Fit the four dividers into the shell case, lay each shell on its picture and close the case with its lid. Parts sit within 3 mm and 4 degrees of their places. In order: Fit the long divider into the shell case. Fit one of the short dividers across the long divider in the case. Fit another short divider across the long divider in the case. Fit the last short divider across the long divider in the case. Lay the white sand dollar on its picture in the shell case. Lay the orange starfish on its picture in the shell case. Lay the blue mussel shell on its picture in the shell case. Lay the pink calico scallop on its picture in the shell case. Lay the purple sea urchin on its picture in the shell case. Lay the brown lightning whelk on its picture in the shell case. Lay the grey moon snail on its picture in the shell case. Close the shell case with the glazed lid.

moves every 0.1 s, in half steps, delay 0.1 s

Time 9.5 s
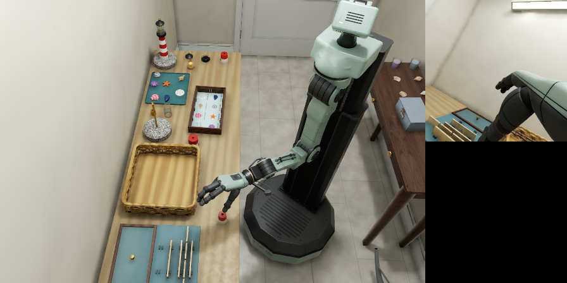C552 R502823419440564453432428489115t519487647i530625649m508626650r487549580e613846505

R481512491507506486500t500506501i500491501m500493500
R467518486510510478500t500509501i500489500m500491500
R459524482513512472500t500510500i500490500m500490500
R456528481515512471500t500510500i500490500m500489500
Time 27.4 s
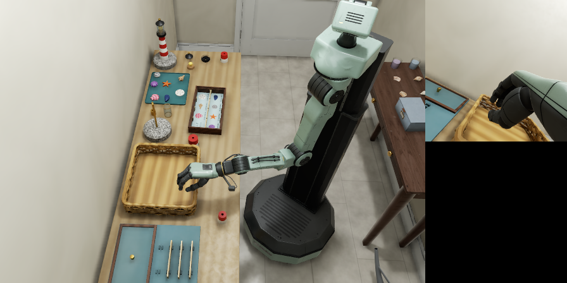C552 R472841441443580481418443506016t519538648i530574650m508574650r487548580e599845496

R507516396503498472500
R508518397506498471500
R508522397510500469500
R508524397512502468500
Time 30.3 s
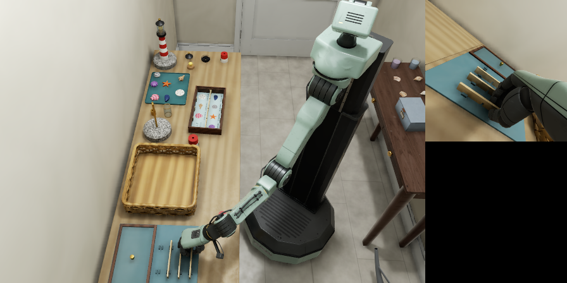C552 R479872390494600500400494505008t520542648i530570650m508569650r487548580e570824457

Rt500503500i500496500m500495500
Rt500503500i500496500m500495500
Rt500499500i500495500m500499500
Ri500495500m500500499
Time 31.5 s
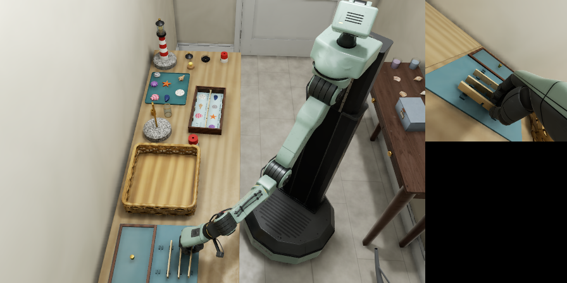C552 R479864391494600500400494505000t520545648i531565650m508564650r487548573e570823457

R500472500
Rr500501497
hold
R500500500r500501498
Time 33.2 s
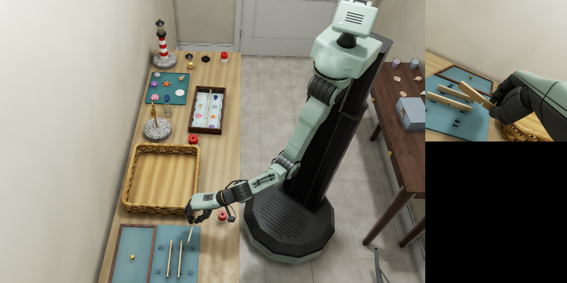C552 R483844423460590482410465524000t520545648i531565650m508564650r487552568e588840482

R513476604484516527500m499493496r500500499
R511480605486518526500
R511484605489520523500
R508486604490520522500
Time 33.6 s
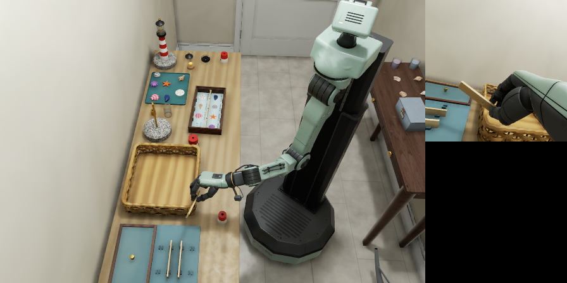C552 R485839446442579479422453540000t520545648i531565650m507564650r487552567e603845497

R506488605492520521500
R505492606495522518500
R505494606496524515500
R504494604496524515500
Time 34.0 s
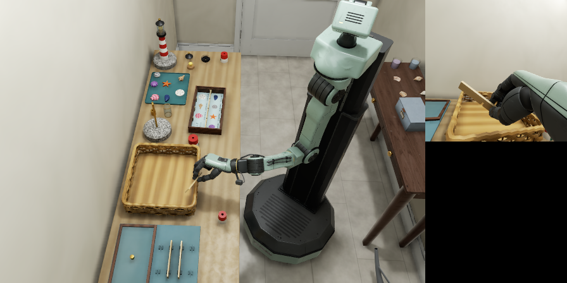C552 R485837467431571485434447553000t520545648i531565650m507564650r487552567e614846506

R501494603497524512500
R502496605498524510500
R502498605499524507500
R499498604500526504500
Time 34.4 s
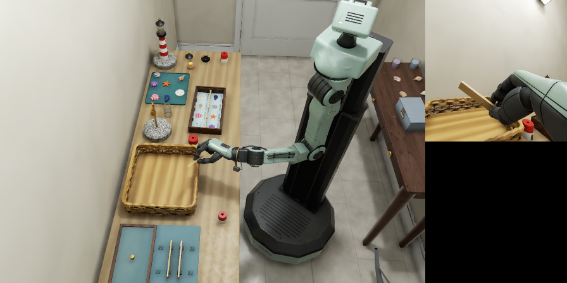C552 R485835494424565498450443565000t520545648i531565650m507564650r487552567e622845508

R499500604499526503500
R501502603500526500500
R504502604501528497500
R506500605500528496500
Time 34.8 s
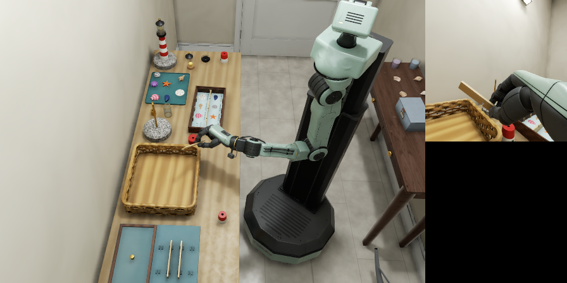C552 R486835514425565510462444573000t520545648i531565650m507564650r487552567e623845507

R508502604497526495500
R512504602498526492500
R516506603498528490500
R521506603497528488500
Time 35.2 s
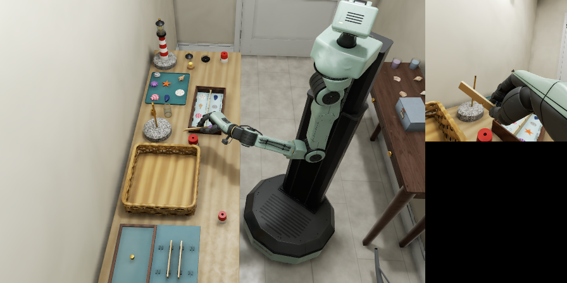C552 R490836541433570524475448582000t520545648i531565650m507564650r487552567e620846504

R524506601495526485500
R526508600494526483500
R524510601493526481500
R523514602490526478500
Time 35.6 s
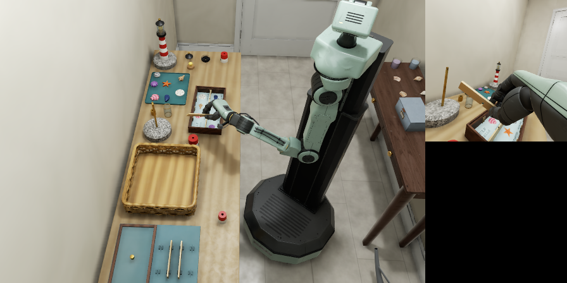C552 R496838563448579531485455588000t520545648i531565650m507564650r487552567e612846504

R519516604487524477500
R516518603486524475500
R513522604486522474500
R509524601483520473500
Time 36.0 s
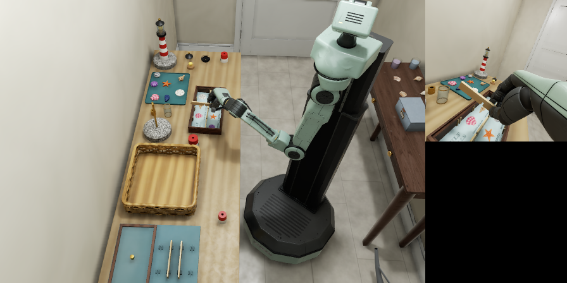C552 R500842583465589529492466594000t520545648i531565650m507564650r487552567e597844511

R507526596480520472500t500511497i498494498m500493497
R504528595479518472500
R503528593479518474500
R504530591481516473500
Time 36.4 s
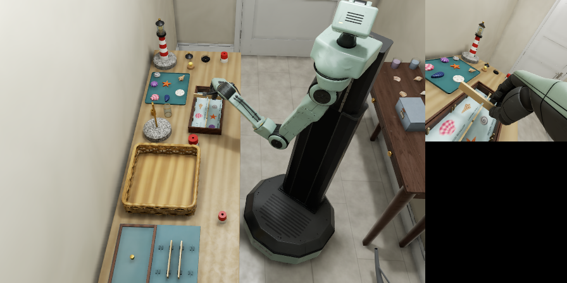C552 R502849604488598517500483599000t519545649i530565650m508563650r487552567e579838524

R505538588482516475500
R503544565487512482500
R501546530494506492500
R499534507
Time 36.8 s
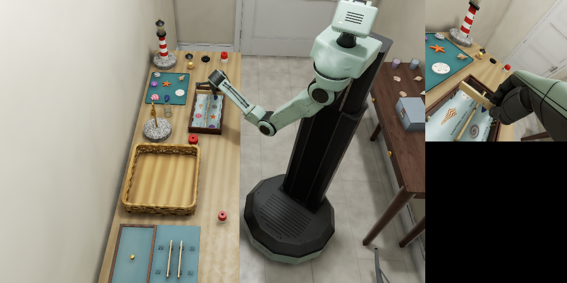C552 R504859617502600507507493600000t519545649i530565650m508563650r487552567e570832535

R499516498502500499500
hold
hold
hold
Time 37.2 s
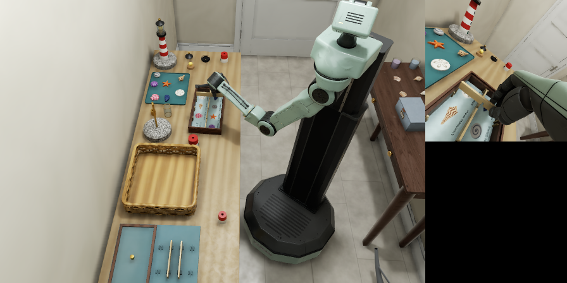C552 R504860617503600507507492599000t519545649i530565650m508563650r487552567e571832534

hold
hold
R498500501498498505500
R496502500495496509500
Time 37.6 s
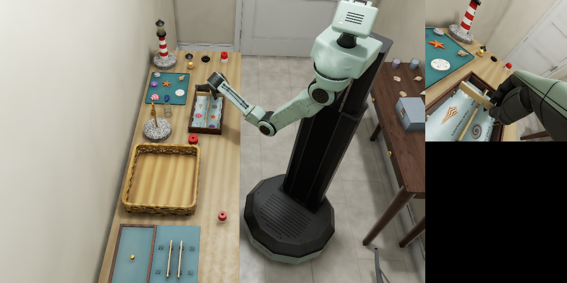C552 R503860617501600507507493600000t519545649i530565650m508563650r487552567e571832534

R498506501497496508500
R502510499498498505500
R504514498500500504500
R504516498501500506500
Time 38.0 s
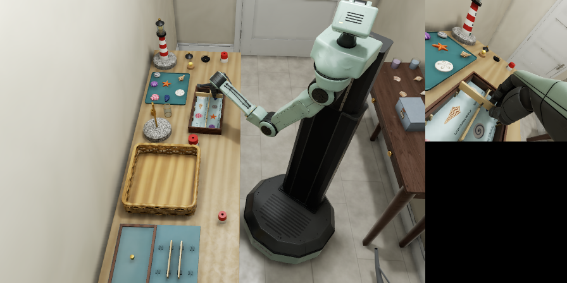C552 R503863617496600505505495600000t519545649i530565650m508563650r487552567e573833534

R504512498
R506504499
hold
R500502500501500497500
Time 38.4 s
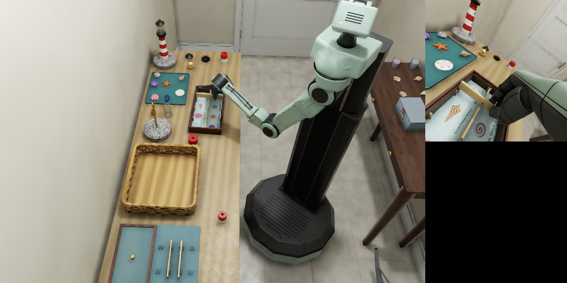C552 R504864617494600505505495600000t520545649i530565650m508564650r487552567e575834533

R500504500500500496500
R498506501499500494500
R498512501499500494500
R497516499500500496500
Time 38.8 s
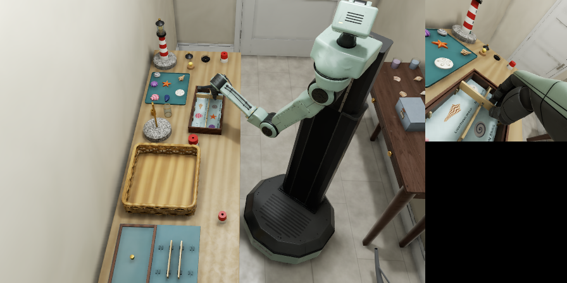C552 R504866617499600505505495600000t519545649i530565650m508564650r487552567e573833534

R497510499
R500502500499500498500
R500500500
Rt499511496
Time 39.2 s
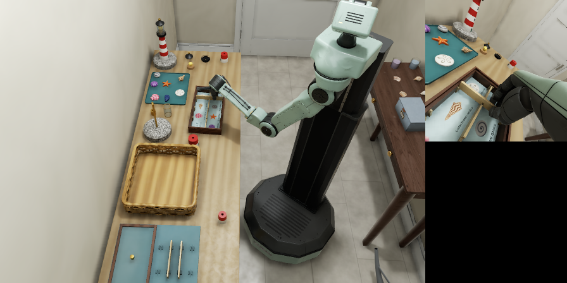C552 R503867617500600505505495600000t519545649i530565650m508564650r487552567e573833534

R500502500
R500510500
R500520500
R500524500
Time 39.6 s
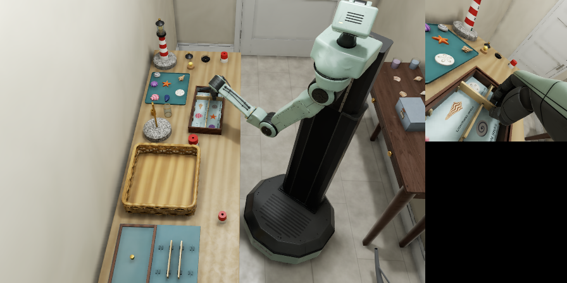C552 R503869617500600505505495600000t519545648i530565650m508563650r487552567e573833534

R500520500
R500512500
R500506500
hold
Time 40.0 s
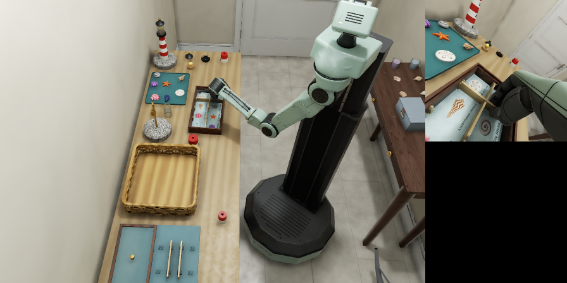C552 R503872617500600505505495600000t519545648i530564650m508563650r487552567e574834533

hold
R500508500501500502500
R502514499
R502514499501500502500
hold
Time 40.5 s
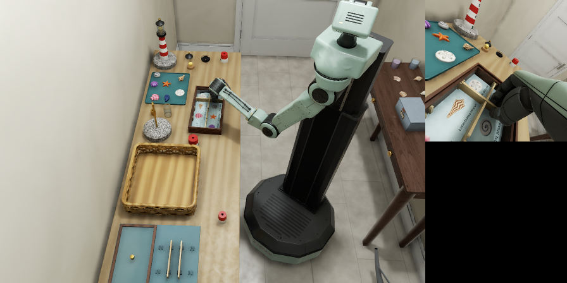C552 R503872617499600506505494600000t518545648i530564650m508563650r487552567e574834533

hold
hold
Rt500506498i500498499m500497498
Rt501500500i500500501m500499500
Rt500499500i500501500m500501500
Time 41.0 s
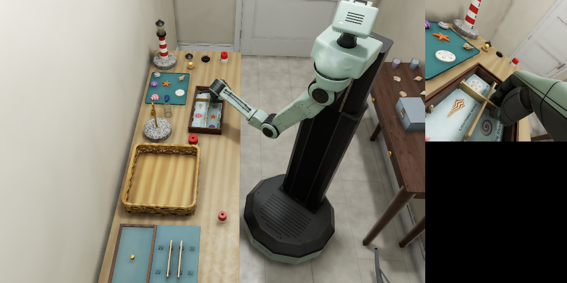C552 R503873617499600506505494600002t518543648i530565651m508564650r487552567e575834533

hold
Rt500499500i500501499m500501500
Ri500502500m500501500
Rt500495500i500506500m500506500r500500501
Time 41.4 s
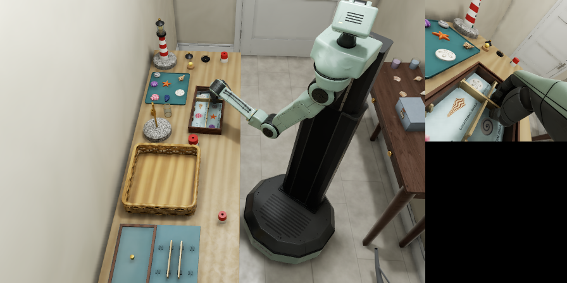C552 R503874617499600506505494600005t518542648i530566650m508565650r487552567e575834533

Rt500494500i500507500m500509500r500498506
Rt501495500i501506500m500507500r500497508
Rr500497508
R499486498t501498500r500499506
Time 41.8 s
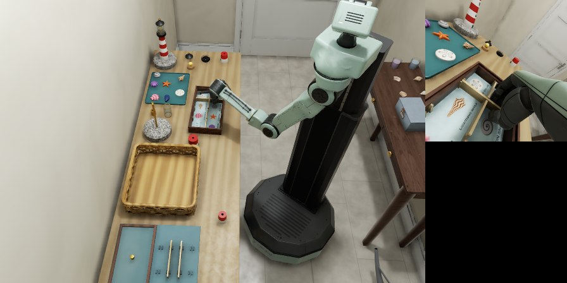C552 R503874617499600506505494600017t519537648i530573650m508573650r487548575e575834533

R499464498r500500504
R499446483503496505500t500501500
R495440452510490513500t500502500
R494448424515488519500r500500501
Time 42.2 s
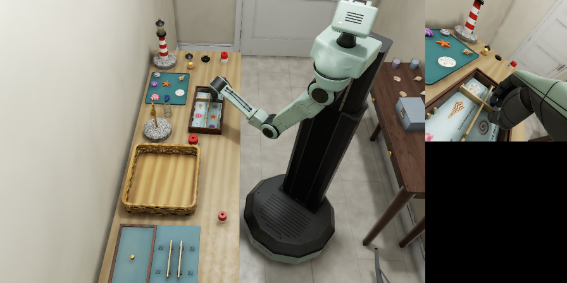C552 R502863612493599509502491600017t519537648i531574650m508573650r487548579e577836529

R493458408520484524500t500502500
R493466402521482526500
R491470403521482526500
R488470402519482527500
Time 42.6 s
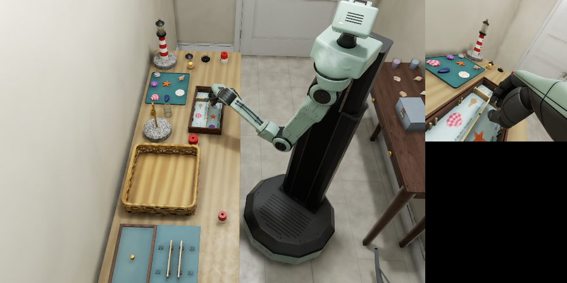C552 R500854592473594522493475596016t520539648i531574650m508573650r487548580e592843515

R488472398519482527500
R487474396518480525500
R483476396515478524500
R481480396513476523500
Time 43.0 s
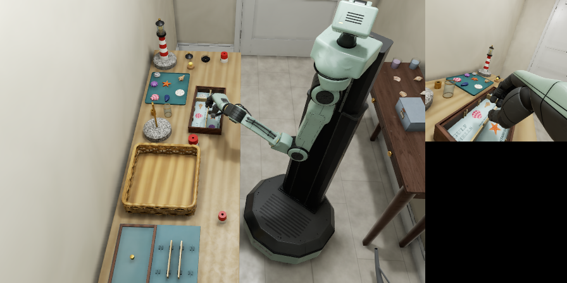C552 R495847567451582529484458589015t520539648i531574650m508573650r487548580e608846505

R478484395510476522500
R478486395507476521500
R478488395507474519500
R478492395505474515500
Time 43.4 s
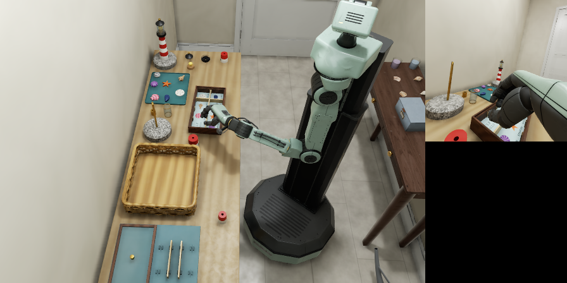C552 R490843544435572524475450583015t520539648i531574650m508573650r487548580e619846504

R478492395504474514500
R480492395503472512500
R483496396504472509500
R487496394503474507500
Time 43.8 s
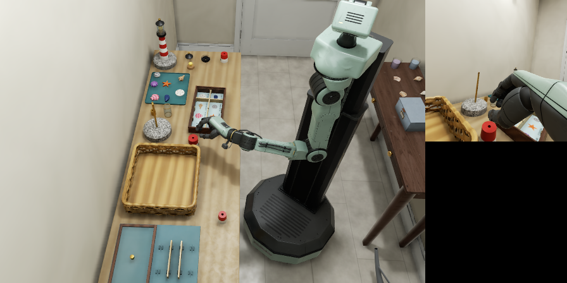C552 R486841524426566515466445576015t520539648i531574650m508573650r487548580e623845506

R488496393500474504500
R490496392499472503500
R490498392500472500500
R490500392501474497500
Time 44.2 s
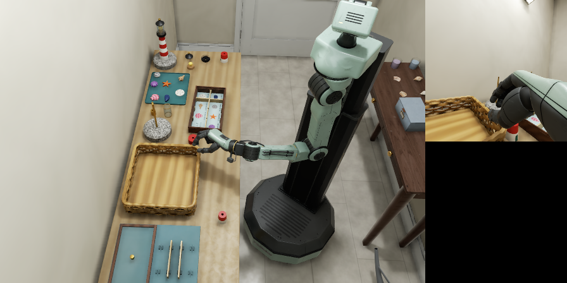C552 R483840497424565500451443566015t520539648i531574650m508573650r487548580e623845508

R490500392503474497500
R488500393502474495500
R486500392502476490500
R484502393503476488500
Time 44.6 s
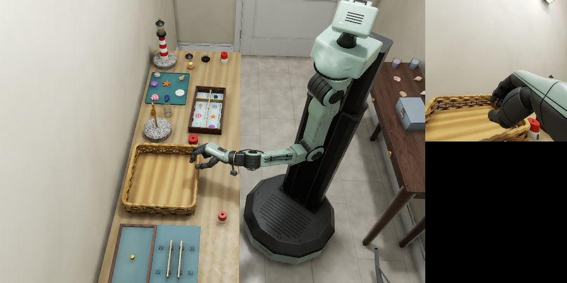C552 R481839473428569488438445555015t520539648i531574650m508573650r487548580e615846506

R484504393503478488500
R481504392504478485500
R479506393507478481500
R479508393508480479500
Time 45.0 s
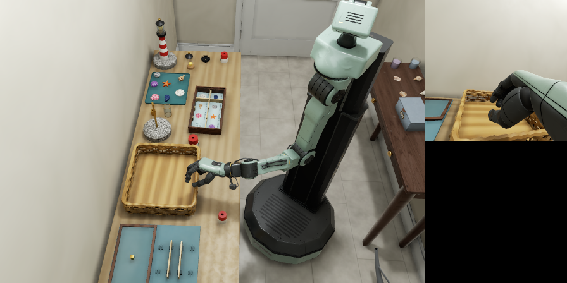C552 R478841452438576482426450544015t520539648i531574650m508573650r487548580e603845498

R479512393510480478500
R479514393511480477500
R479516393512482474500
R480520395515484471500
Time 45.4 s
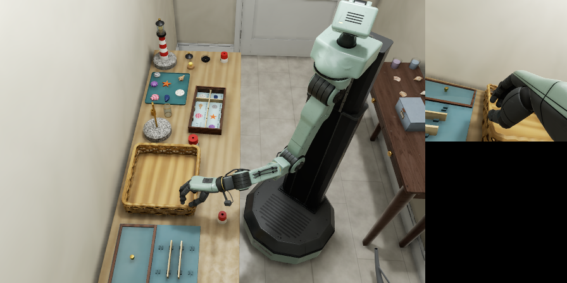C552 R473845425458589483411463527015t520539648i531574650m508573650r487548580e588841484

R478524395517486470500
R478524400517486470500
R482522407516488473500
R483524415515488475500
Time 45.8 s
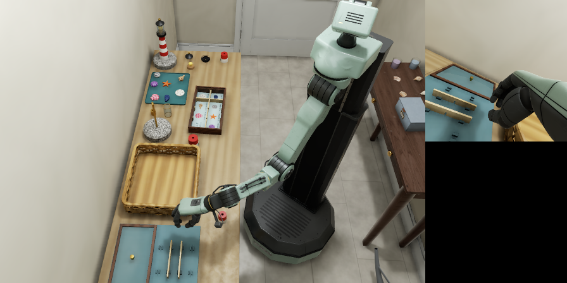C552 R470851404480598492403481514015t520539648i531574650m508573650r487548580e573830467

R484526426512490479500
R485528434511492480500
R489534448510494484500
R493542470505496491500
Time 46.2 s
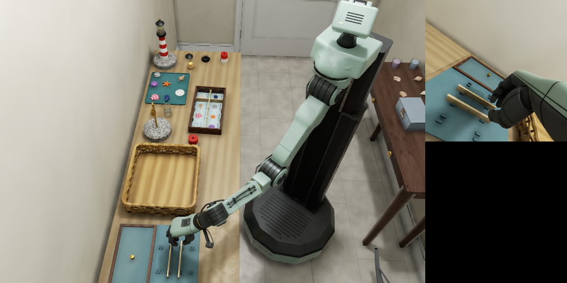C552 R468858391494600501400494507015t520539648i531574650m508573650r487548580e562817454

R498542490
R500524500
hold
hold
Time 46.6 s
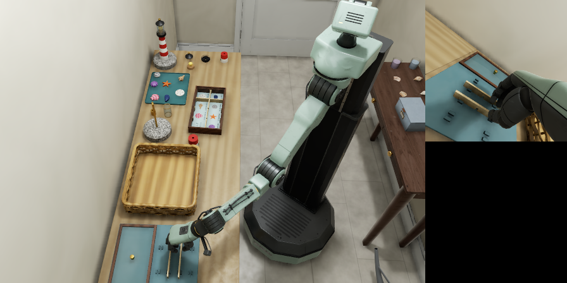C552 R468862390494600500400494507015t520539648i531574650m508573650r487548580e562817453

R498502501500500500500
hold
hold
hold
R500518500500498500500
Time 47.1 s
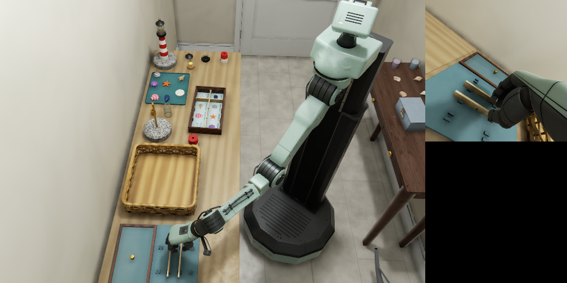C552 R468862390494600500400494507015t520539648i531574650m508573650r487548580e562816453

R500536500500496500500
R498544501500496500500
R498540501
R501524502500498500500
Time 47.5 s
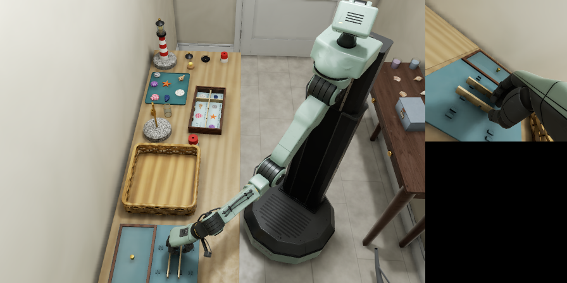C552 R467870390494600500400494505015t520539648i531574650m508573650r487548580e562817454

hold
hold
Rt500499500
Rt500502500i500497500m500496500
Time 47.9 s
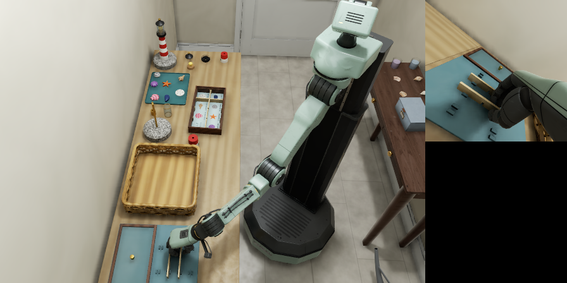C552 R468872391494600500400494504016t520539648i531574650m508573650r487548580e562818454

Rt500504500i500495500m500495500
Rm500495500
Rt500504500i500495500m500495500
Rt500503500i500495500m500495500
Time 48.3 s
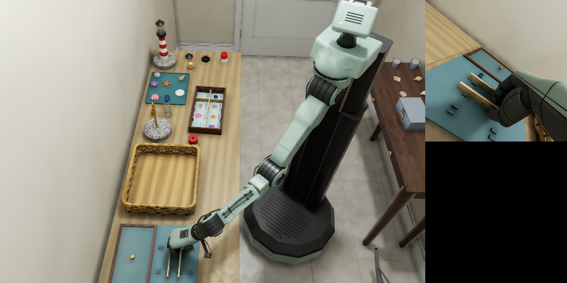C552 R468872391494600500400494504006t520543648i531569650m508567650r487548580e562818455

Rt500503500i500495500m500495500
Rt500499500m500499500
Rt500504499i499499499m500498499r500500499
Rt501510497i499497498m500496497r500500497
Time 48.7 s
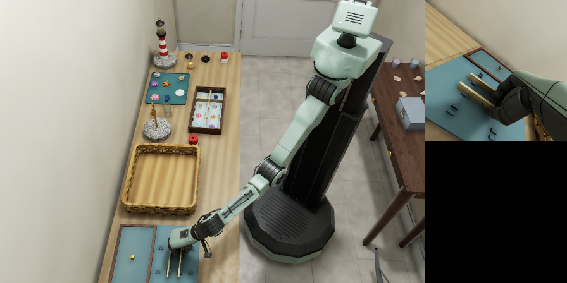C552 R468872391494600500400494504003t520543649i531565650m508565650r487548579e562818455

Rt501513496i499496498m499495497r500500496
R500486500
R500464500i499495498m499494497r500500497
R499450498r500500497
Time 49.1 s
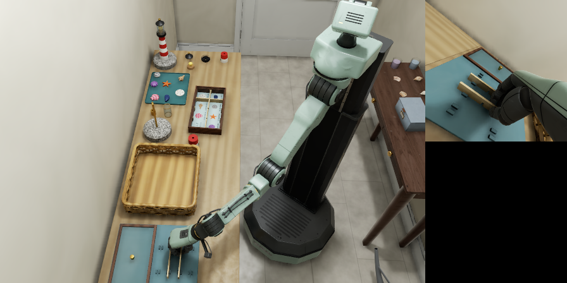C552 R468868391494600500400494504000t520545648i531565650m508565649r487548575e562818454

R500450500r500500497
R500466500r500501497
R498486501r500501497
hold
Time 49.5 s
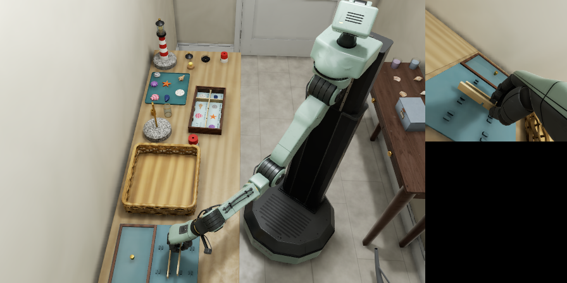C552 R468861391494600500400494504000t520545648i531565649m508565649r487549572e562817454

R500500500r500501497
hold
hold
R500496500r500502499
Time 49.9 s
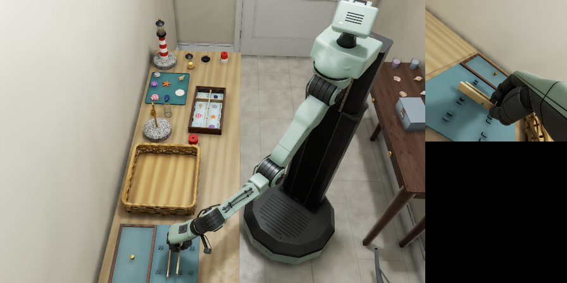C552 R467860391494600500400494504000t520545648i531565649m508565649r487550568e562817454

R501478506499502503500
R503460516496502506500
R509462540492506512500
R515472561486508517500
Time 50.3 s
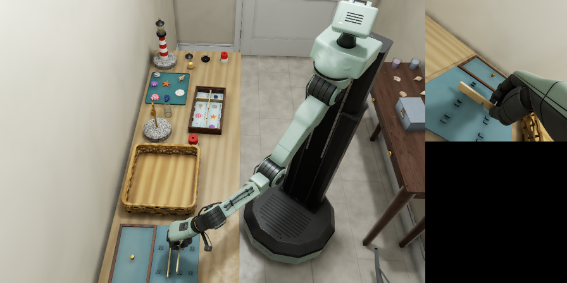C552 R468854393491600498401491505000t520545648i531565649m508565649r487552568e564821457

R517476576484510523500
R519472584483512525500
R519472590482514528500
R521472594480516529500
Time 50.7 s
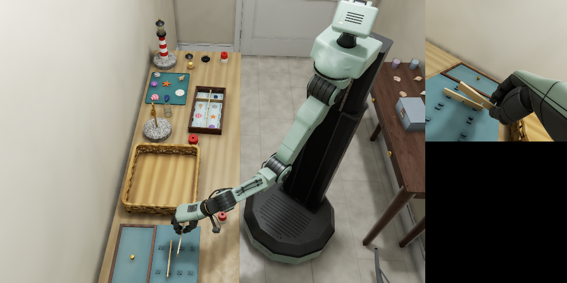C552 R471848410472595487405475516000t520545648i531565649m508565649r487552568e577834473

R522472596480516529500
R520476601482516528500
R521480603486518526500
R522482605488520526500
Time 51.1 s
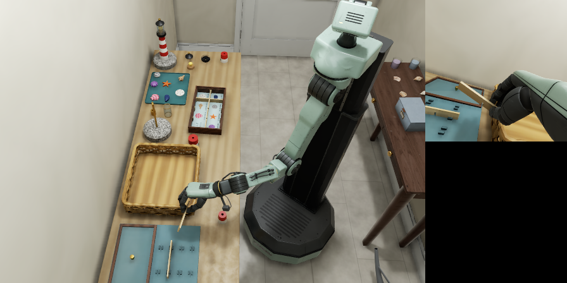C552 R475841434449583478416457534000t520545648i531565649m508565649r487552568e593843489

R522484605489520523500
R520488605489520520500
R518492606490522518500
R518494606491524515500
